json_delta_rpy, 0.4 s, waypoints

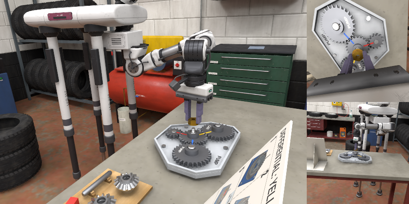R 607 -400 108, 0 1 -100, -94 34 0, 29. Base. Camera 724 -1100 429, -32 88 -34, 94 33 -4

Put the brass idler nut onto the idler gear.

{"arm": {"position": {"x": 1.3, "y": 0.4, "z": -7.0}, "rotation": {"roll": -0.1, "pitch": -0.1, "yaw": 0.0}, "grip": 0.00}, "base": {"forward": 0.0, "left": -0.2, "turn_left": 0.0}}
